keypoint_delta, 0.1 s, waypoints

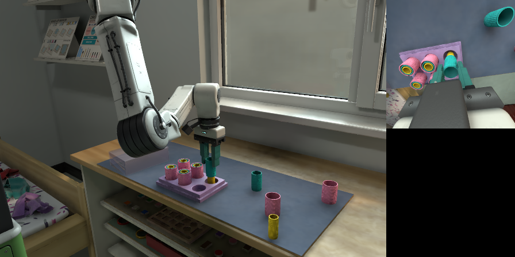R 35 442 1001, 0 100 0, 74 0 -67, 34. Base. Camera 549, -2 31 95, 100 5 0

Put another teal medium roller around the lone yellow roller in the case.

R501539499502500500495501505 B500500500
